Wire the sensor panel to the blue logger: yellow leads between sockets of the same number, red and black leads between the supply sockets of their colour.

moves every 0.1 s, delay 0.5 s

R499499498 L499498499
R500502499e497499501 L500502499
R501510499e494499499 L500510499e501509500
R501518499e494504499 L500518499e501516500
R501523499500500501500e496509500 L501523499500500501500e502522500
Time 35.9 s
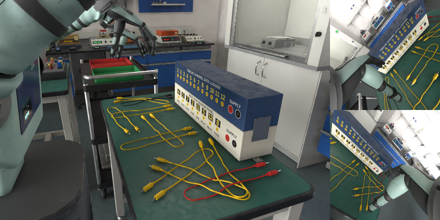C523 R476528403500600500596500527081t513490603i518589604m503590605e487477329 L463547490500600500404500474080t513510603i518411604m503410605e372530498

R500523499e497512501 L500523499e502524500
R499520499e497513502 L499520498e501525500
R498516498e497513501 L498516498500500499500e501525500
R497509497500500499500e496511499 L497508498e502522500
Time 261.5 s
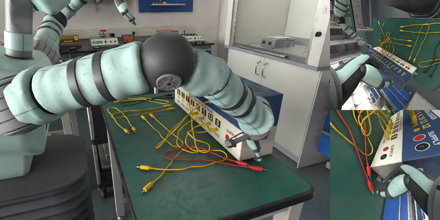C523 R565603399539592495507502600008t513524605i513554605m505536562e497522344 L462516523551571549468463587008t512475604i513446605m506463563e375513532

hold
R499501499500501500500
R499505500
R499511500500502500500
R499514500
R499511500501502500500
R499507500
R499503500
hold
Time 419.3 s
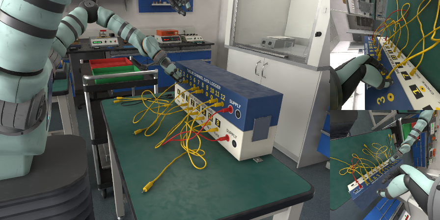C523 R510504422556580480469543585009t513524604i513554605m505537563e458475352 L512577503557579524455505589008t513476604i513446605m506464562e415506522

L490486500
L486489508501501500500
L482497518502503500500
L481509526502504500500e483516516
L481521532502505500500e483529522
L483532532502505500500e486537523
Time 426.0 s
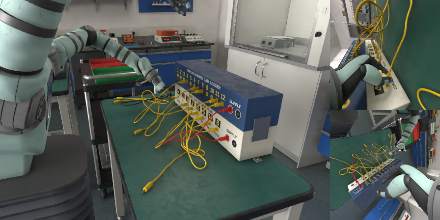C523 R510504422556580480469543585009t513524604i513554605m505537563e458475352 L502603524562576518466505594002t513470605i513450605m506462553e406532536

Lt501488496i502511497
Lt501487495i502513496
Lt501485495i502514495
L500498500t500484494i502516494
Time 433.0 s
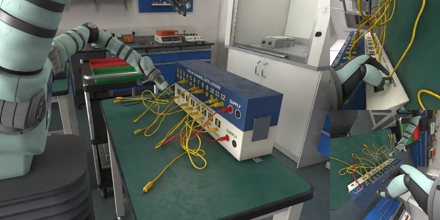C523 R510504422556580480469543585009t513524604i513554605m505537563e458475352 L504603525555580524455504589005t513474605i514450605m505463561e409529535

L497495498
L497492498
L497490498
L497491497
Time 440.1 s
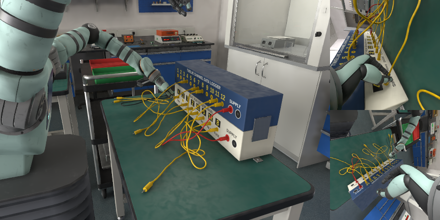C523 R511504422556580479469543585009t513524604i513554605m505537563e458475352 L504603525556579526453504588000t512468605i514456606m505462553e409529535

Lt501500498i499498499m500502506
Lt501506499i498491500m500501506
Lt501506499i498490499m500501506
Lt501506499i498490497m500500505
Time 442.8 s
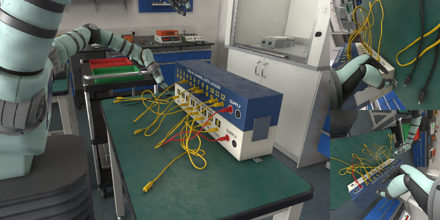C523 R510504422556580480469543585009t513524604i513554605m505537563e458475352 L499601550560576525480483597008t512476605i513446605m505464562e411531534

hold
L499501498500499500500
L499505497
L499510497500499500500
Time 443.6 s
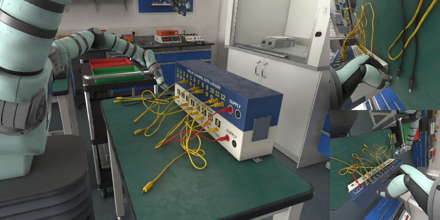C523 R510504422556580480469543585009t513524604i513554605m505537563e458475352 L500604555562575525485479597008t512476605i513446605m505464562e414534534

hold
hold
hold
L499500499
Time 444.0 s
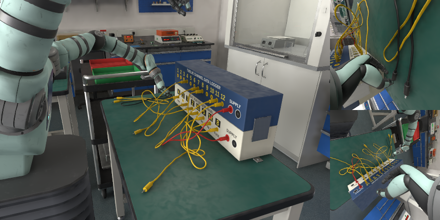C523 R510504422556580480469543585009t513524604i513554605m505537563e458475352 L500609554561575527484479596008t512476605i513446605m505464562e415537534

L499503500
L499505500
L499506500
L499504500500499500500
L499502499
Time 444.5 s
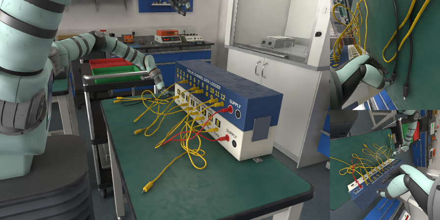C523 R510504422556580480469543585009t513524604i513554605m505537563e458475352 L500610554561575527484479596008t512476605i513446605m505464562e415537534

hold
hold
hold
Lt500497500i500502500
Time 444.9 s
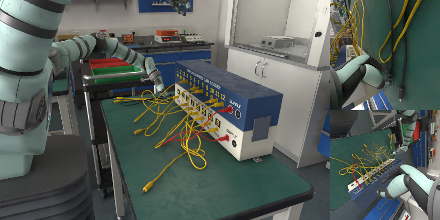C523 R510504422556580480469543585009t513524604i513554605m505537563e458475352 L500613555561575527484479596008t512476605i513446605m505464562e415539534

Lt500495500i500504500
Lt500495500
Lt501495500i501505500
Lt501499500i501505500
Lt501495498i501505498
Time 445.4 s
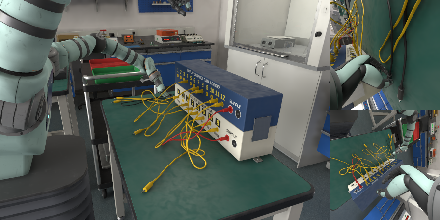C523 R510504422556580480469543585009t513524604i513554605m505537563e458475352 L500613554561574527483479596008t512476605i513447605m505464562e415540534

Lt501488496i502511496m500500498
Lt502483493i503515493m500500497
Lt502484494
Lm500500497
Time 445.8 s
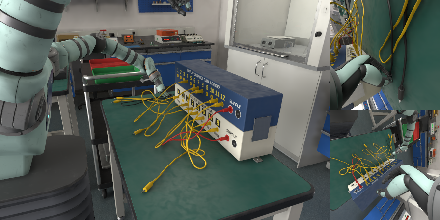C523 R510504422556580480469543585009t513524604i513554605m505537563e458475352 L500613554561574527483479596002t512471605i513449606m505464562e415540534

hold
Lm500500497
hold
hold
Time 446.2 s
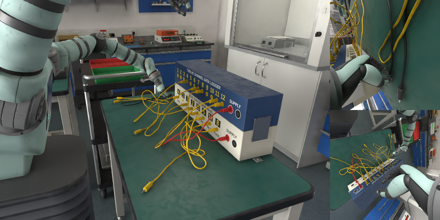C523 R510504422556580480469543585009t513524604i513554605m505537563e458475352 L500613554561574527483479596000t512470604i513451605m505464560e416540534

L499496499m500500498
L498491499
L495482497t502488496i501512496m500500498
L491474495500501500500t502492498i501508498m500499498
L484468491500502500500t502494498i501506498e484475501
L478465488500502500500t501493498i501507497
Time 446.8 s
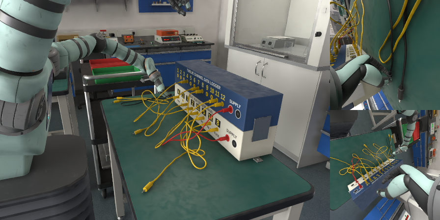C523 R510504422556580480469543585009t513524604i513554605m505537563e458475352 L500613554561574527483479596000t512470604i514451605m505464556e416540534

L475463485500504500500t501491497i501509496
L474463482500506501500t501489496i501511496e467484502
L474463479500508501500t501488496i502512496
L474464477499509500500t501486495i502513495
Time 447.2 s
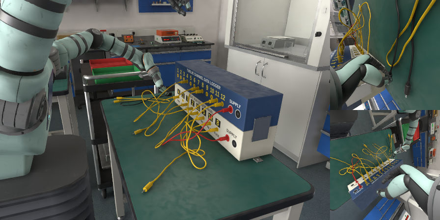C523 R510504422556580480469543585009t513524604i513554605m505537563e458475352 L497605554561575527484479596001t513470604i513451605m505463553e412535535

L474467474499511500500t502485494i503515494
L474470471500512501500
L473475468500513501500
L472479465500514500500t501486495
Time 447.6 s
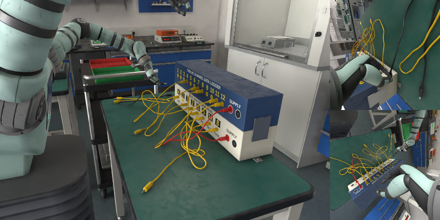C523 R510504422556580480469543585009t513524604i513554605m505537563e458475352 L487590547563574523490478597000t513470604i513451605m505463553e398524536

L472484463500515500500
L473490463499515501500
L474496462499515501500
L475502460500515501500
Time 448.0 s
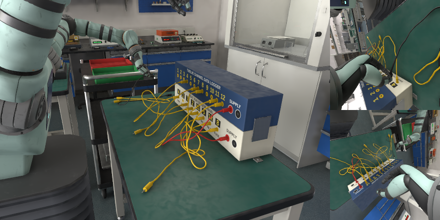C523 R510504422556580480469543585009t513524604i513554605m505537563e458475352 L475577535566574512506478597000t513469604i515451605m505463553e383521536

L476508459500515500500
L477512459499514500500t503486495
L481516460499512501500
L485521461500510501500
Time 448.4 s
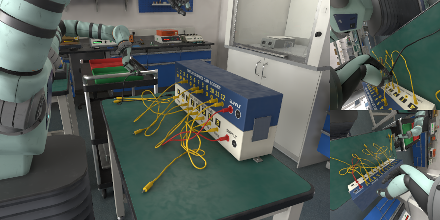C523 R510504422556580480469543585009t513524604i513554605m505537563e458475352 L463572519567574498527479594000t512469604i515451605m505463553e372523535

L489526462500509501500
L492528463499508500500
L495528466499506500500
L497527469500504500500
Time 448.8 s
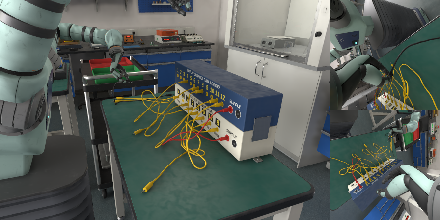C523 R510504422556580480469543585009t513524604i513554605m505537563e458475352 L453576502565574484545478586000t512469604i515451605m505463553e366526534

L500526473500503500500t504486495
L502524477e536496502
L503523480
L504522482
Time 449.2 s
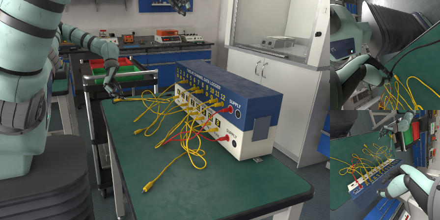C523 R510504422556580480469543585009t513524604i513554605m505537563e458475352 L448588485562574476556479580000t512469604i515451605m505463553e370525535

L503520484
L502517488
L501514492500501500500
L500511495t503489496i501512495
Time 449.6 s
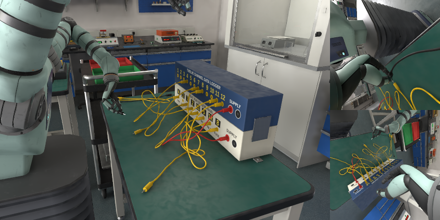C523 R510504422556580480469543585009t513524604i513554605m505537563e458475352 L449600474561575474559479578000t513469604i515451605m505463553e384523537

L500507497t502493498i499507498
L499504499t502495498i499506498
hold
Lt502493498
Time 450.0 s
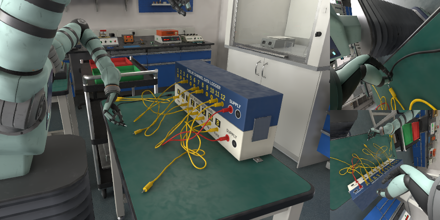C523 R510504422556580480469543585009t513524604i513554605m505537563e458475352 L450610469561575474559479578000t514469604i515451605m505463553e397525536

Lt502491497i501508497
Lt502489497i501509497
Lt502491497i501507497
Lt500497499i500502499
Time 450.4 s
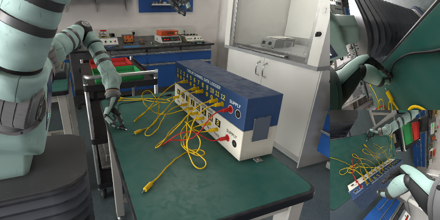C523 R510504422556580480469543585009t513524604i513554605m505537563e458475352 L450613468561575473560479578000t514470604i513451605m505463553e401527536

Lt500501500i500499500
Lt500502500i500499500
Lt501502500i500498500
Lt501502500i500498500
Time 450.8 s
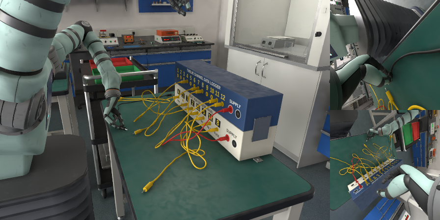C523 R510504422556580480469543585009t513524604i513554605m505537563e458475352 L450613468561575473560479578000t514470604i513452605m505463553e401527536

L500499499t501502500i500498500
hold
hold
hold
hold
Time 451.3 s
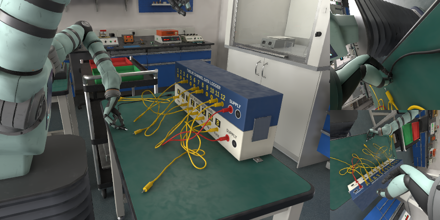C523 R510504422556580480469543585009t513524604i513554605m505537563e458475352 L450613468561575473560479578003t513472604i513450605m505463553e401527536

hold
L499498499
L499494499
L499490499
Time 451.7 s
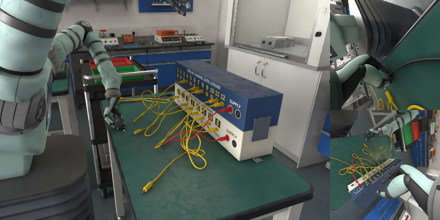C523 R510504422556580480469543585009t513524604i513554605m505537563e458475352 L451613468561575473560479578006t514474604i513448605m505463553e401527536

L498484501500502500500m500500502
L497480505499505501500t499501500i499499500m500500504
L496480510499509502500m500502505
L495482515498512502500m500501505
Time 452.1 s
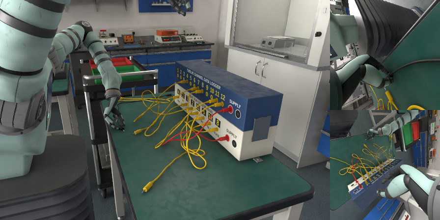C523 R510504422556580480469543585009t513524604i513554605m505537563e458475352 L451613468561575473560479578006t514474604i513448605m505463553e401527536

L494484519497515502500m500500504
L493485521497517503500m500499504
L494487521498518503500m500500502
L495490521499519503500m500500502
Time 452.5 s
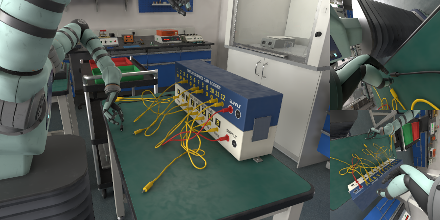C523 R510504422556580480469543585009t513524604i513554605m505537563e458475352 L450607469559575471562480576006t514474604i513447605m505463555e396525536

L495493520499519503500e513496498
L495496520500518502500e516496497
L496498520501519501500
L496499520501519501500
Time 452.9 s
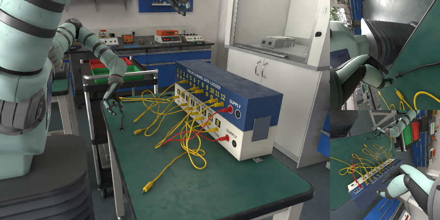C523 R510504422556580480469543585009t513524604i513554605m505537563e458475352 L447600477548576456578485561007t513475604i513447605m506464560e390524537

L496500519501519502500
L496499519501519502500
L496499519501519501500i500500501
L496500519501519501500
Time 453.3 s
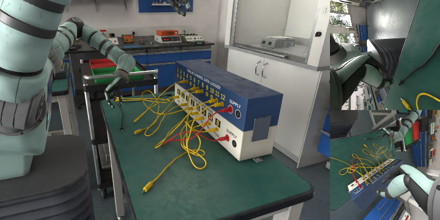C523 R510504422556580480469543585009t513524604i513554605m505537563e458475352 L444597486531576443592489537007t513475604i513447605m506464562e394523536

L496500519502519501500
L496499519502519501500e514501497
L496499519501519502500
L496499519501518502500
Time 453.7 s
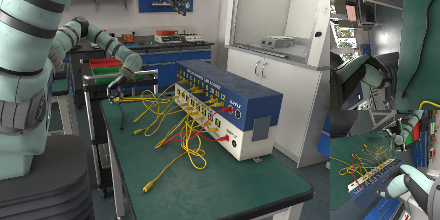C523 R510504422556580480469543585009t513524604i513554605m505537563e458475352 L442597495512576437599491509007t513475604i513447605m506464562e400522535

L496499518501519501500e511501497
L496499518501519501500
L496499518501519501500
L496498518501519501500e508499497
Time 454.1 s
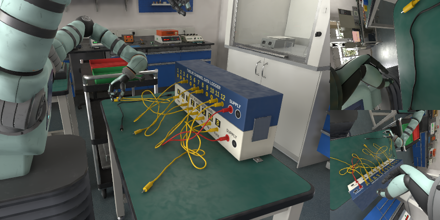C523 R510504422556580480469543585009t513524604i513554605m505537563e458475352 L440597504493577437598493480007t513475604i513446606m506464562e405522534

L495498518501518502500e506500498
L495499518501518501500
L496501518500519501500e505499498
L497502519500519501500e502502500
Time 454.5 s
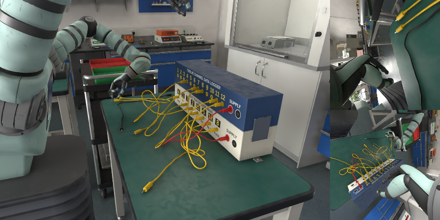C523 R510504422556580480469543585009t513524604i513554605m505537563e458475352 L438598514474577442588495454007t513475604i513446606m506464562e409521532

L498503521501519500500
L498504522501519500500
L499505522501518500500e498503502
L499505522501518499500e496507504
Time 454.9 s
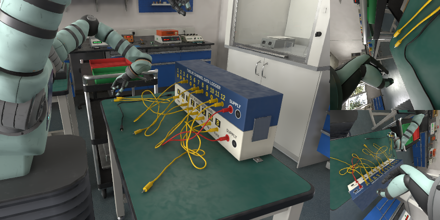C523 R510504422556580480469543585009t513524604i513554605m505537563e458475352 L436597523457577452572497431007t513475604i513446606m506464562e411520531

L498505521500517499500e497503502
L498504518500515500500e499502501
L499502512501511500500
L499501507501508500500
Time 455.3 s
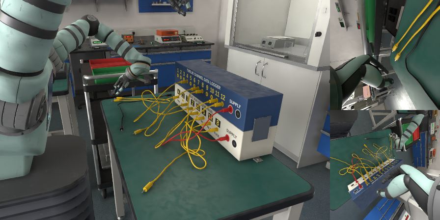C523 R510504422556580480469543585009t513524604i513554605m505537563e458475352 L435600533444576466549497413007t513475604i513446606m506464562e411520531

L499500503
L500498500500501499500
hold
L499498499
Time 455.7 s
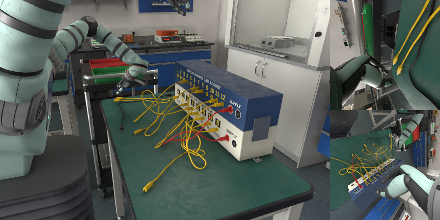C523 R510504422556580480469543585009t513524604i513554605m505537563e458475352 L435602543438576481526497403007t513475604i513446606m506464562e409521532

L499499499
L499502498
L499505498
L499509499
